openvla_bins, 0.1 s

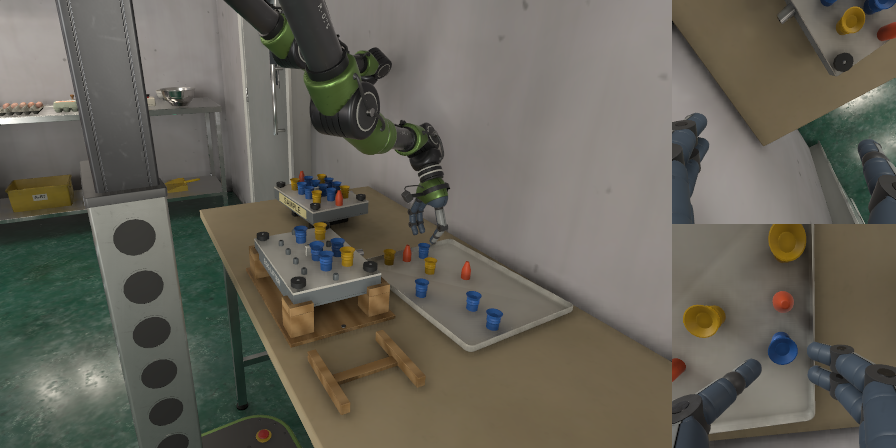R 232 25 1145, -4 89 45, -49 -41 77, 40, tips 0 -29 145, 12 28 147, -12 28 146. L 59 -315 1524, -1 92 39, -98 -8 16, 126, tips 0 75 145, 12 -74 147, -12 -74 147. Base. Camera 535, 1 -92 -38

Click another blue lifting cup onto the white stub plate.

129 135 132 128 128 128 81 128 128 128 128 128 128 128 128 128 128 128 128 128 128 128 255 128 128 128 128 128 128 128 128 128 128 128 128
